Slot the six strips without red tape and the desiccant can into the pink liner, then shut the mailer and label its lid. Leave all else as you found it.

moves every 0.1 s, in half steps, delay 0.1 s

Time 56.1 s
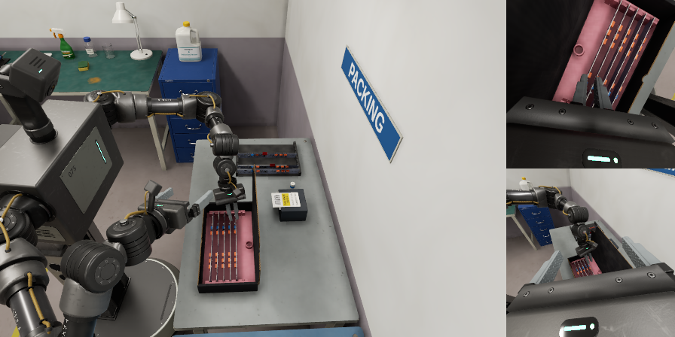C546 R459655375538534586591473470110e414672273 L482747422516590460405504471013e455679505

L497482595499462502500
L500486597501462503500
L506490599501464503500
L516492601501464503500
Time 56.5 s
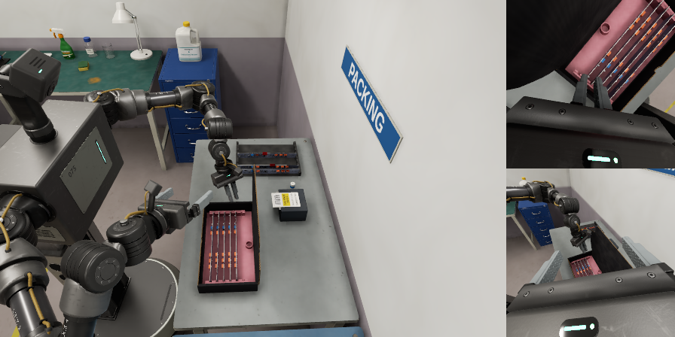C546 R459655375538534586591473470110e414672273 L482743442525591466416503446013e448677522

L527496601501462503500
L538498595501462503500
L548502590502462505500
L554504586502462505500
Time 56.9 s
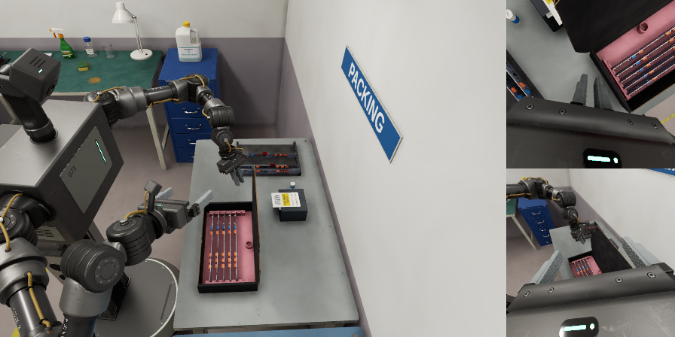C546 R459655375538535586591473470110e414672273 L489742462532591474434502425013e441675533

L556506580501462503500
L557506578501462503500
L556508576501462503500
L557510574501462503500
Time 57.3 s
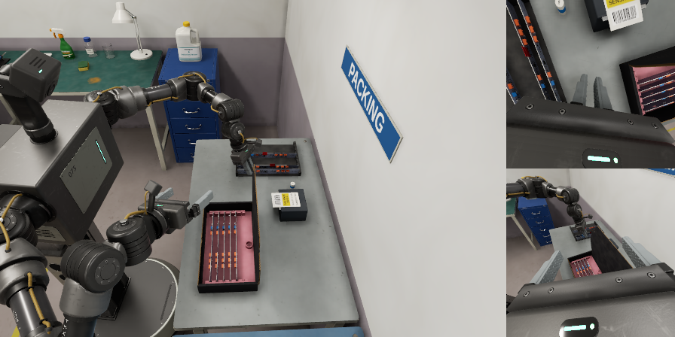C546 R459655375538535586591473470110e414672273 L501744479534593484457500410013e438674537

L555516573501462503500
L556522571501462503500
L555530569501462503500
L550546563501466503500
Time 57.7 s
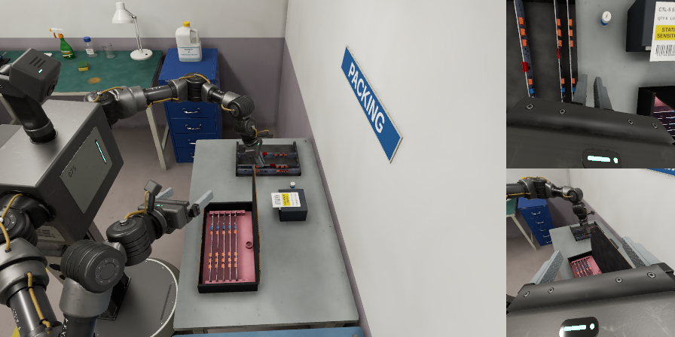C546 R459655375538535586591473470110e414672273 L513747494535593494483500401013e440675535

L544560556501470503500
L528558537500480500500
L513546516500490500500
L503526503
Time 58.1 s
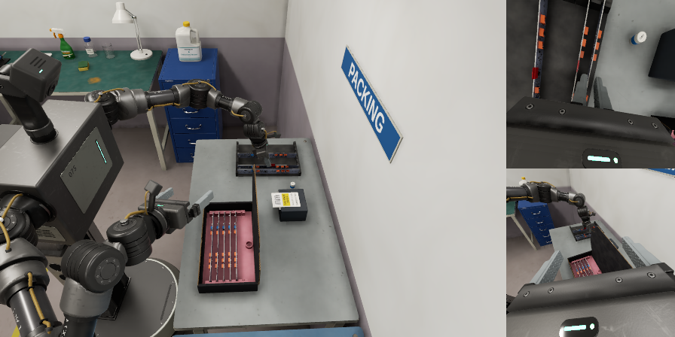C546 R459655375538535586591473470110e414672273 L521758504534594500502499400013e443679529

hold
hold
L498500499
L500504500
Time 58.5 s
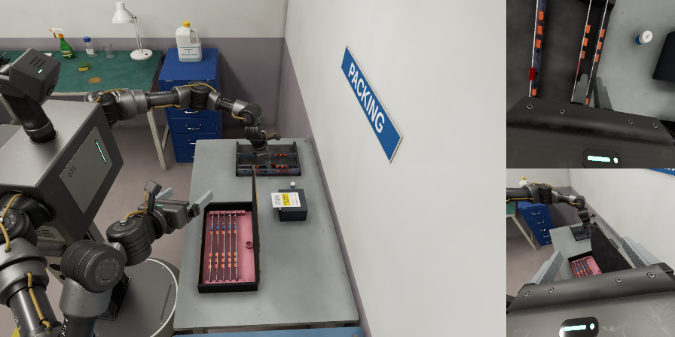C546 R459655375538535586591473470110e414672273 L521760504534594500502500400013e443681528

L500518500
L501532498
L499538497503502499500
L501532498
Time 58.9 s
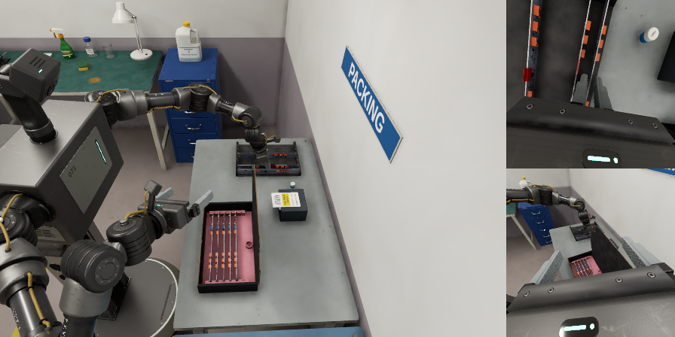C546 R459655375538535586591473470110e414672273 L521765504534594500502500400013e443683527

L500520500
L500508500
hold
L498500499500500500487
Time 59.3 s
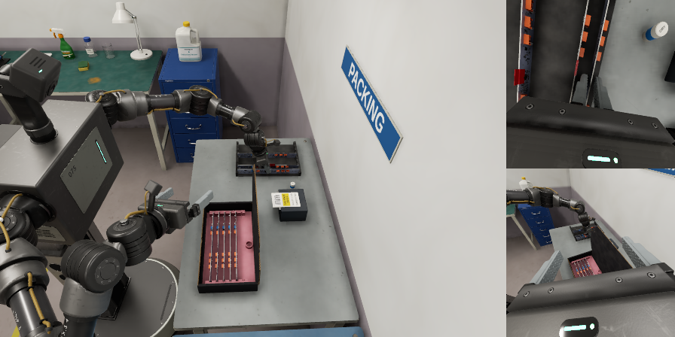C546 R459655375538535586591473470110e414672273 L521769504534594501501501400013e443685526

hold
hold
hold
hold
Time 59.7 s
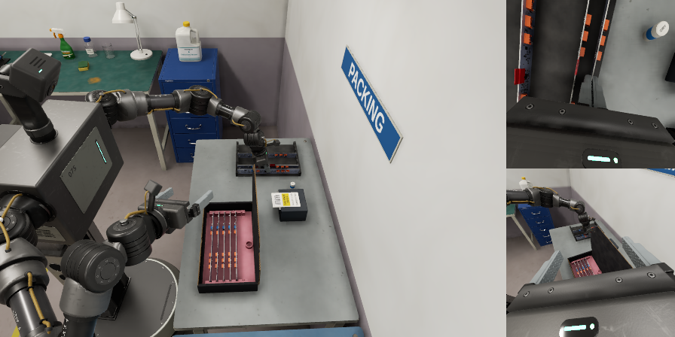C546 R459655375538535586591473470110e414672273 L521769504534594501501501400000e443685527

hold
L500476500
L500452500
L498430499
L486422499500504500500
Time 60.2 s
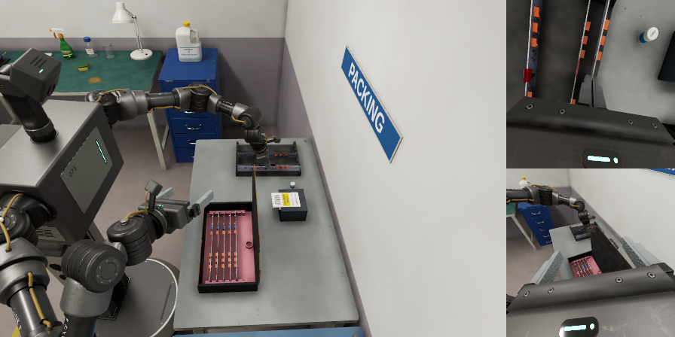C546 R459655375538535586591473470110e414672273 L521763504534594501501501400000e443683528

L460420499500510500500
L430430498499518502500e459460561
L404450492499524502500e445470569
L389468486501530503500e439478566
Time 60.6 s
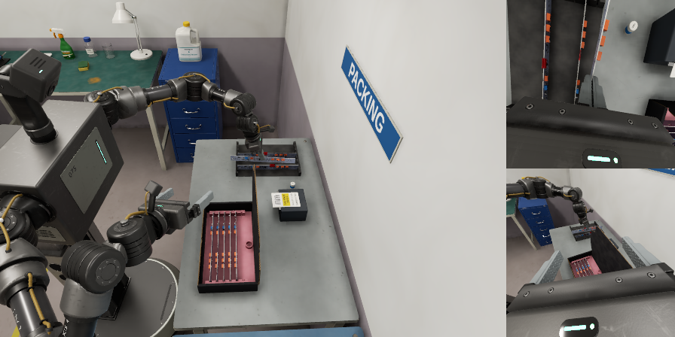C546 R459655375538534586591473470110e414672273 L511747504534594498492501400000e438675536

L386482479501532503500e440488558
L384490472500536504500
L389498460499538504500
L392502451499538502500
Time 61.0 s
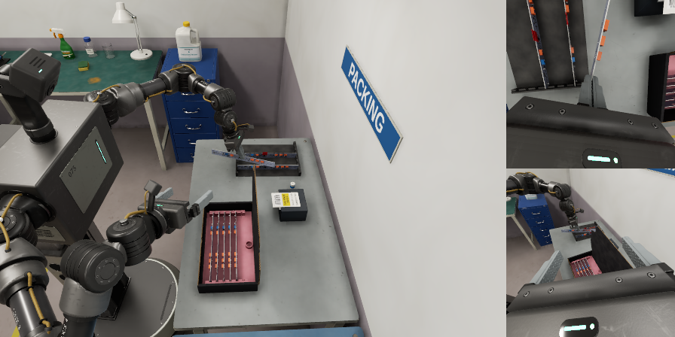C546 R459655375538535586591473470110e414672273 L487743499532594491469502405000e427672549

L401504435500538500500
L413504421500540500500
L431504402500542500500e534496475
L449504390500540500500e559488454
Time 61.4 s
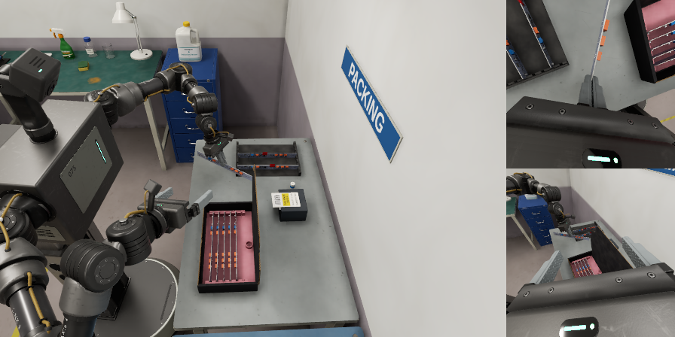C546 R459655375538535586591473470110e414672273 L468744485529594483444503417000e422673552

L469502382501538498500e575484439
L482500381501536498500e581492425
L498498381499534497500e578502412
L508498383499532497500e572506406
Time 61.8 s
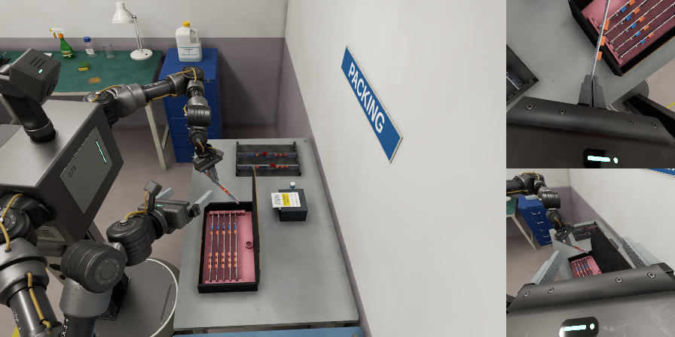C546 R459655375538535586591473470110e414672273 L462744461526594476424504435000e436670540

L518498384500530496500e565504405
L526498385500530496500
L536498387501530496500
L544496393501530496500
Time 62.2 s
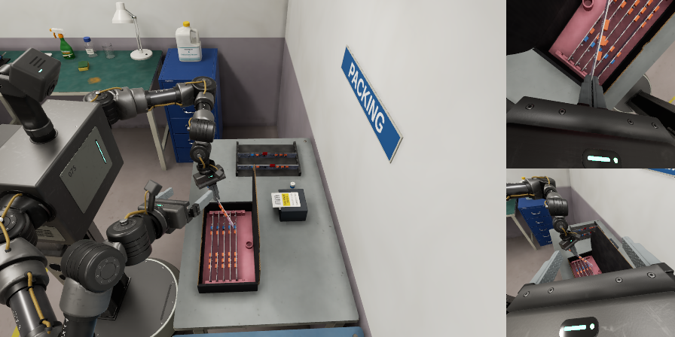C546 R459655375538535586591473470110e414672273 L467744434521593471410507456000e453672514

L554496396501532496500
L562500402500534496500
L571510412500536494500
L573522424502534494500
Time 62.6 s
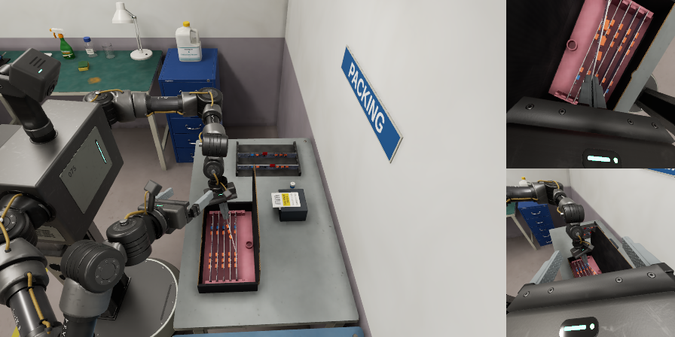C546 R459655375538535586591473470110e414672273 L479744413516593467403510479000e459672496

L566546442501528496500
L552568460501520496500
L533568483501512496500
L515552495
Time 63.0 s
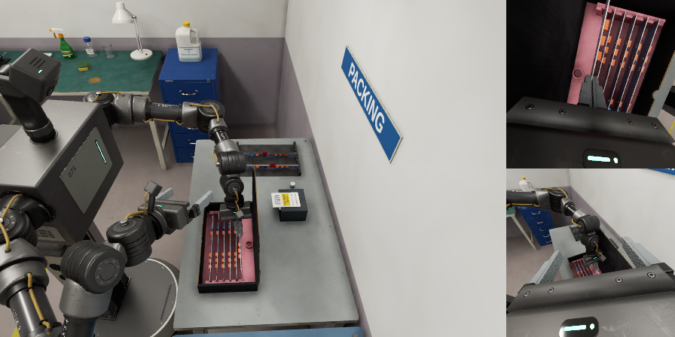C546 R459655375538535586591473470110e414672273 L490754404513593466401512495000e460676484

L503528503
hold
hold
hold
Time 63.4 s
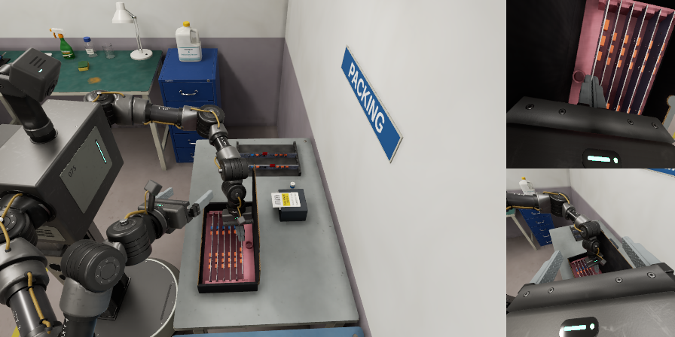C546 R459655375538535586591473470110e414672273 L490759404513593466401512496000e459680482

L501512503499500502500
L501524503
L499530502499500502500
L500528500501500503500
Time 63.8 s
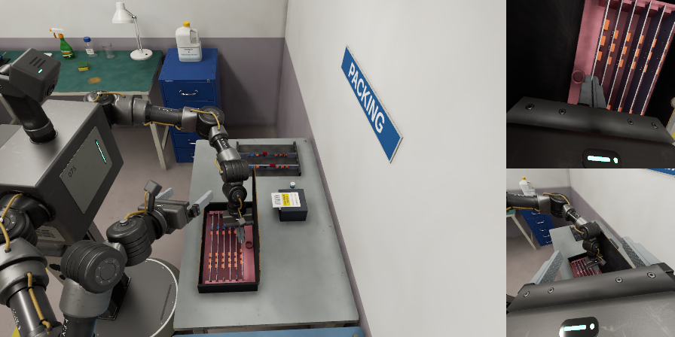C546 R459655375538535586591473470110e414672273 L491763404512593466401511496000e459681482

L500526500500500504500
L500522500
L500514500499500502500
L500506500499500502500
